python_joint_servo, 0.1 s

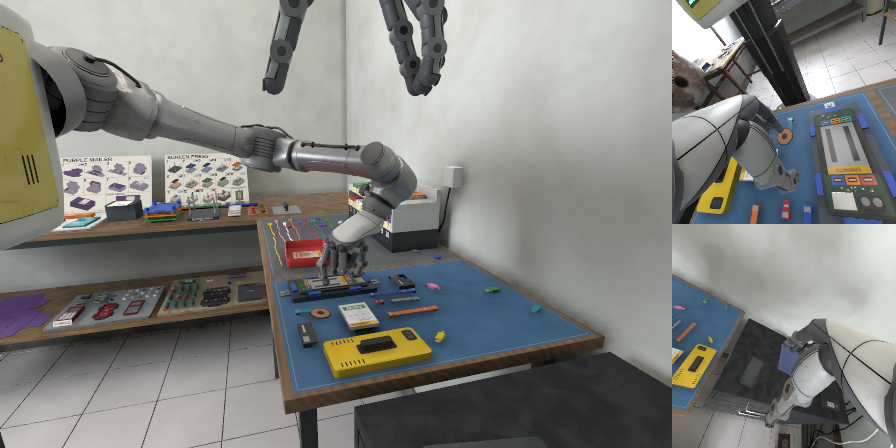R joints 95 52 -54 116 -104 101 -100, 514 -68 409, 0 0 -100, 100 0 0, 104, tips 9 -10 133, 25 112 135, 7 113 135, -11 113 131. L joints 51 56 -54 94 108 -102 -96, 528 309 68, -7 12 -99, 83 56 0, 44, tips 12 -10 131, 16 -92 133, 7 -47 80, -11 -43 71. Torso joints 743. Base. Camera 491 -381 364, 4 97 -25, 100 -4 -2
right.servo_j([1.649, 0.916, -0.937, 2.024, -1.824, 1.771, -1.750])
right.gripper.move(0.104)
right.move_thumb(0.009, -0.010, 0.133)
right.move_index(0.025, 0.112, 0.135)
right.move_middle(0.007, 0.113, 0.135)
right.move_ring(-0.011, 0.113, 0.131)
left.servo_j([0.890, 0.973, -0.941, 1.645, 1.886, -1.779, -1.676])
left.gripper.move(0.044)
left.move_thumb(0.012, -0.010, 0.131)
left.move_index(0.016, -0.092, 0.133)
left.move_middle(0.007, -0.047, 0.080)
left.move_ring(-0.011, -0.043, 0.071)
torso.move(0.743)
base.move(0.000, 0.000, 0.000)

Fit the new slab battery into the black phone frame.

right.servo_j([1.649, 0.917, -0.936, 2.024, -1.823, 1.771, -1.750])
left.servo_j([1.001, 0.887, -1.060, 1.615, 1.891, -1.787, -1.755])
left.move_index(0.016, -0.093, 0.133)
left.move_middle(0.007, -0.047, 0.081)
left.move_ring(-0.011, -0.044, 0.071)
